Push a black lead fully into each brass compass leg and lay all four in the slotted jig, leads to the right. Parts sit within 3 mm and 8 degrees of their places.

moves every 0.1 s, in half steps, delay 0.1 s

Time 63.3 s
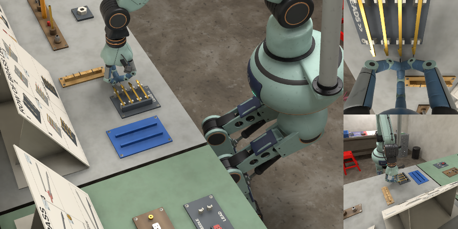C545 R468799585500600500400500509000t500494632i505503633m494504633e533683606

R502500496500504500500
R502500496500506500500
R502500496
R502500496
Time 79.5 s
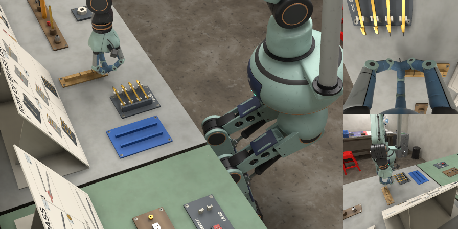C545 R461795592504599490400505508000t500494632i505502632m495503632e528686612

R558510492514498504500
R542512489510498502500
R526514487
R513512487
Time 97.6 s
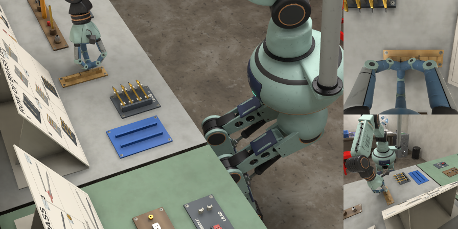C545 R446797599516593467402518505000t500494632i505503632m495503633e515704621

R546484491515500506500t500504498i495497497m506496496
R562490488520500509500t500503498m506497496
R575496488524500511500
R582500487524498511500t500504497
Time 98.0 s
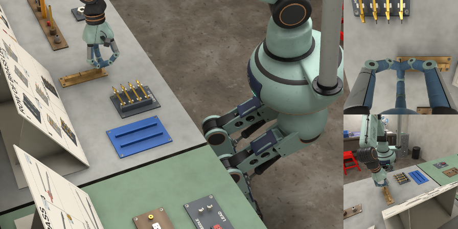C545 R457795597510597478401512507000t500493633i506503633m494503634e524691617

R581502486524498511500
R573504485522500511500
R559508483516500507500
R543512483514500504500
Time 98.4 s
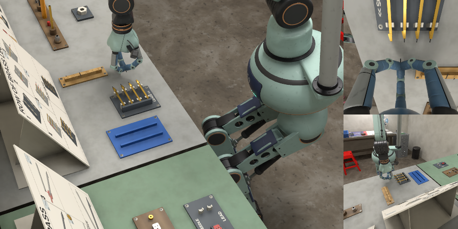C545 R474796594501600495400502508000t500493633i506503633m494503634e537678612

R526514484
R514512486503500500500
R506508492
R503504495
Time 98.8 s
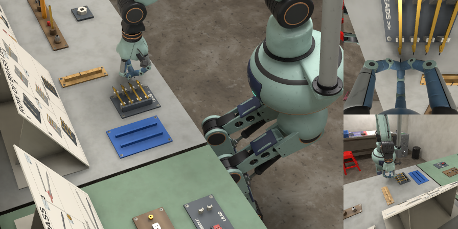C545 R479798591500600500400500508000t500493633i506503633m494503634e540676609

hold
hold
hold
hold
hold
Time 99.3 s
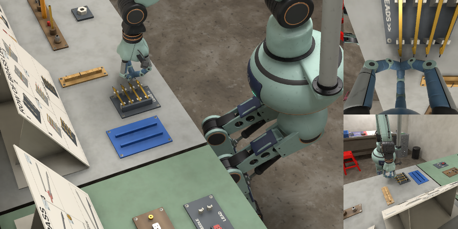C545 R479799591500600500400500508000t500493633i506503633m494503634e540676609

R500502497
R502502493
R503502495500498500500
R502500496
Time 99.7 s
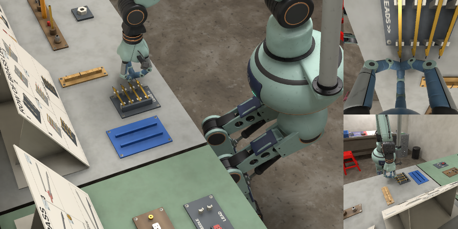C545 R480799590500600500400500508000t500493633i506503633m494503634e540676609

R502500496
R502500496
hold
hold
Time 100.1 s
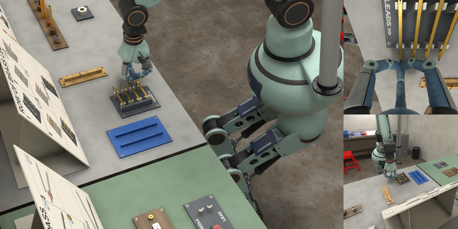C545 R480799589500600500400500507000t500493633i506503633m494503634e540676608

R500500500
hold
hold
hold
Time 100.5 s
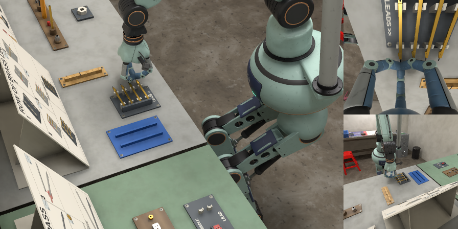C545 R480799589500600500400500507000t500493633i506503633m494503634e540676608

R500498500
R502498499
R502500496
R503500495
R503500495
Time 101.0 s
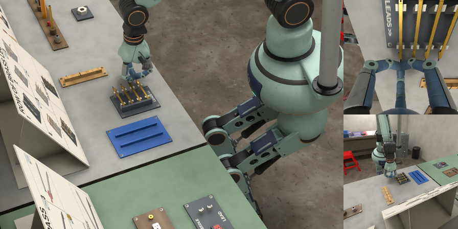C545 R480799589500600500400500507000t500493633i506503633m494503634e540676608

R502500493
hold
R500500497
R502500499
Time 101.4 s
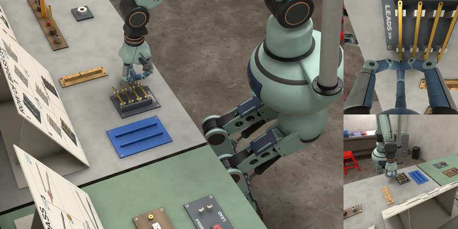C545 R481799588500600500400500507000t500493633i506503633m494503634e540676608

hold
hold
hold
hold
hold
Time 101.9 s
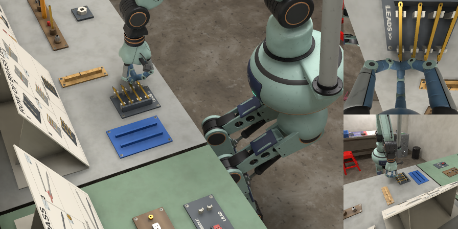C545 R481799588500600500400500507000t500493633i506503633m494503634e540676608

hold
R500500497
hold
R502500496
R502500496t500503498i496498497m505497496
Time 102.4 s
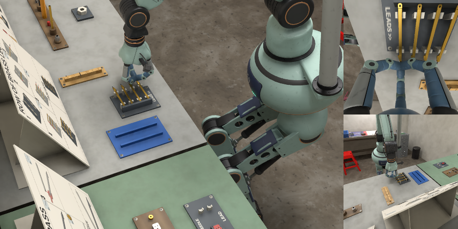C545 R481799587500600500400500507000t500493633i506503633m494503634e540676607

Rt500501499i498500499m502499498
Rt500494500i505503500m496503499
Ri506504500m495503499
hold
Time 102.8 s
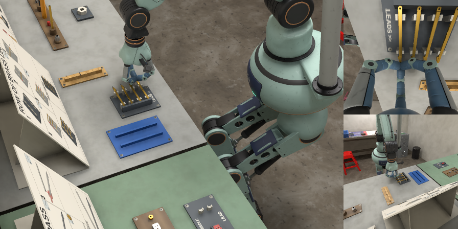C545 R481799587500600500400500507002t500490633i508504633m492505633e540676607

Rt500498500
R500500500499500498500i501501500
R500500500492500496500
R500500503485502494500
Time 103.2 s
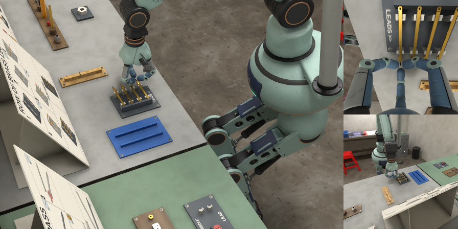C545 R481799587501600499400501507010t500487633i511506633m489507633e540676607

R501500504477502488500
R500500503469500484500
R500500503466500484500
R500498503470500486500
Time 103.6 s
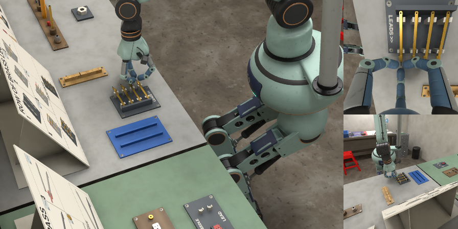C545 R482799586510597480401511507010t500487633i511507633m489507633e538678611

R502498499478500489500
R502500493488500494500
R502500490
R504500492499502498500
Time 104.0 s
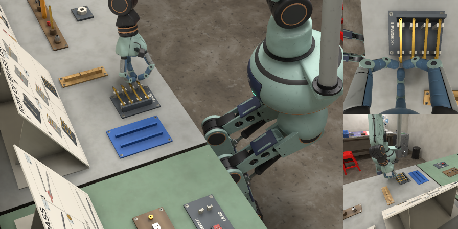C545 R482798585516593467402518505010t500487633i511507633m489507633e534680614

R505500493
R505500493
R502500493
hold
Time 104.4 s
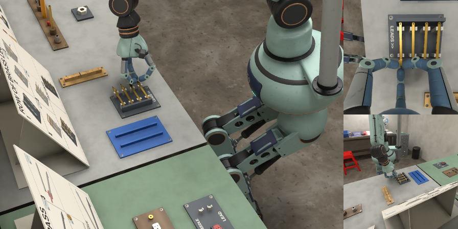C545 R483798584516593466402519505011t500487633i511507633m488507633e535680614

R502502496
Rm502499499
hold
hold
Rm503498499
hold
hold
Rm504498499
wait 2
Rm505498499
hold
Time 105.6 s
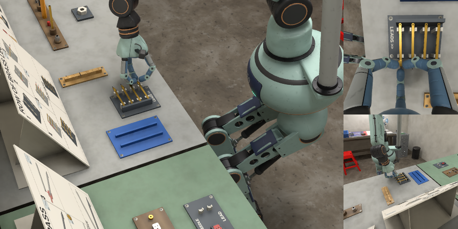C545 R483798584516593466402519505011t500487633i511507633m487507633e535680614

hold
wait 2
R500502503
R498502507m505497498
R495500509
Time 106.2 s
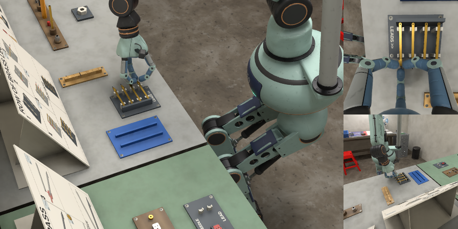C545 R483798584516593466402519505010t500487633i511507633m489507633e535680614

R494498512
R496496508m499501500
R497492503m497502501
R494482499504500502500
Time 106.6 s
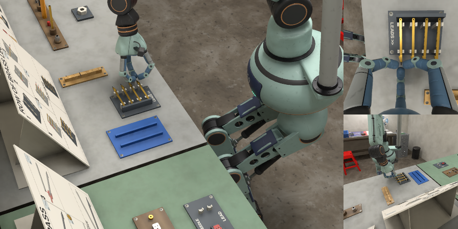C545 R482798586516593466402519505008t500487633i511507633m492505631e534680615

R490474500509500505500t500495500i504503500m493504501
R483466501515500509500t500490500i508505500m490505501
R477464501520500509500
R473464499524498511500m495503500
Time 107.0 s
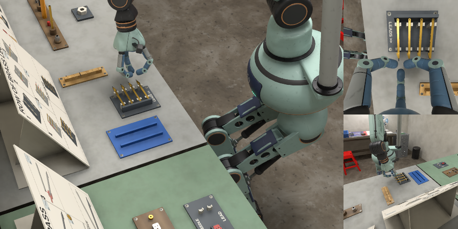C545 R479792586513595473401515506018t500482633i515509633m486508633e537677614

R472464500527498514500
R472466500527500514500
R476472499522500511500
R482480500516500507500
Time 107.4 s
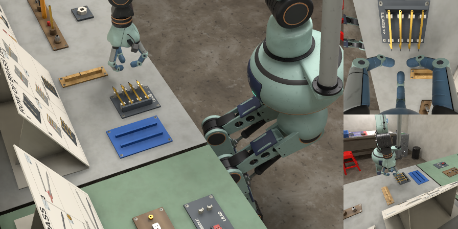C545 R473785587504600491400505508029t500477633i519511633m481511633e541675611

R488488502511500504500
R496494501
R500498500501500502500
R500500500
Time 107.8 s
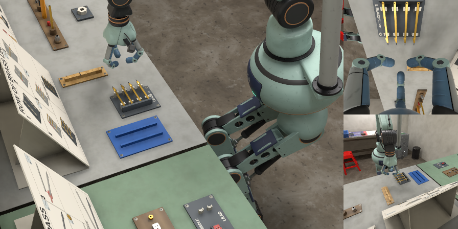C545 R470782587500600500400500508029t500477633i519511633m481511633e542675609

hold
hold
hold
hold
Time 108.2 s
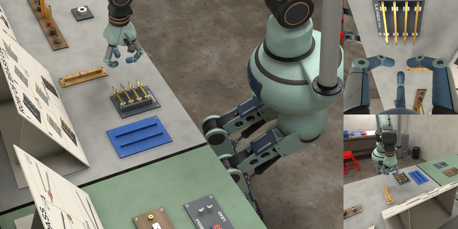C545 R470782587500600500400500508029t500477633i519511633m481511633e542675609

hold
hold
hold
hold
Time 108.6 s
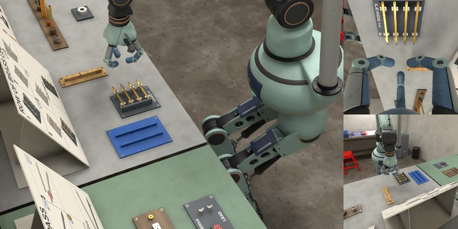C545 R470782587500600500400500508029t500477633i519511633m481511633e542675609

done
